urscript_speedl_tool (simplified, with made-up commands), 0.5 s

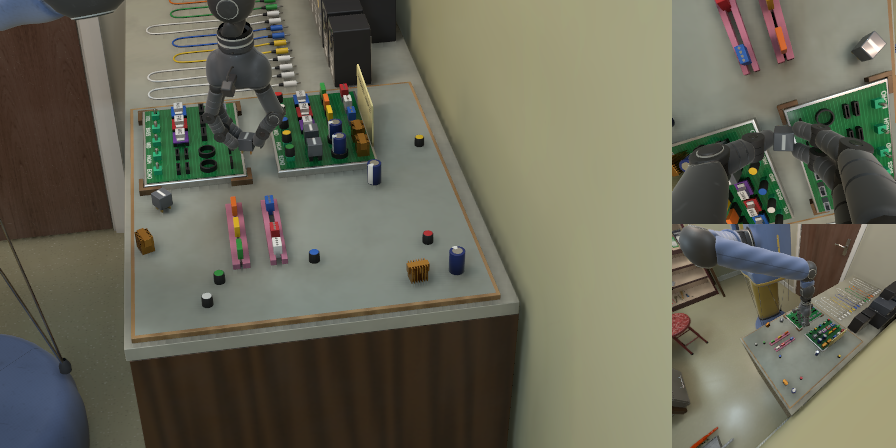R -184 1020 1662, 1 100 5, -98 0 22, 21, tips 0 -23 176, 15 20 178, -15 21 177. Base. Camera 1112, -2 59 81, 100 3 0

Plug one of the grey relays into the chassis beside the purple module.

speedl(in_tool([-0.022, 0.221, 0.018, -0.04, 0.02, -0.64]), a=5)
rq_move(245)
set_thumb([0.000, 0.000, 0.000])
set_index([0.000, 0.000, 0.000])
set_middle([0.000, 0.000, 0.000])
set_base([0.000, 0.000, 0.000])
